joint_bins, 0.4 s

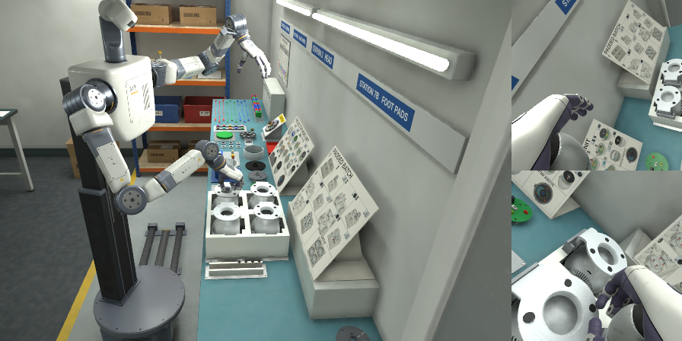R joints 28 15 -50 106 17 -80 27, 488 10 175, -4 -2 -100, 87 49 -4, 4, tips 17 33 106, 18 61 108, 7 43 74, -10 40 66, -21 39 59. L joints 80 72 -38 111 92 -95 15, 470 343 572, 0 0 -100, -93 38 0, 96, tips 15 21 118, 21 -114 119, 4 -115 121, -13 -115 117, -28 -113 96. Torso joints 862. Base. Camera 858 -1173 929, -20 86 -47, 97 24 4

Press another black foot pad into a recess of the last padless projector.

126 128 127 126 127 131 128 13 128 128 128 128 128 128 128 128 128 128 128 128 128 128 128 128 128 128 128 128 128 128 255 128 128 128 128 128 128 128 128 128 128 128 128 128 128 128 128 128 128 128
